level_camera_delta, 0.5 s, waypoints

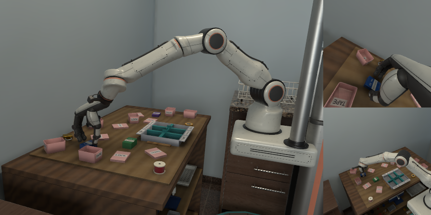R -293 409 1021, 1 100 -1, -85 1 52, 53, tips 21 29 176, 33 104 178, 8 104 178, -14 57 94, -30 55 84. Base. Camera 459, 1 25 97, 100 -4 0

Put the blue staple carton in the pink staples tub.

R499514499500500501500t500500500r500500500l500500499 B500500500
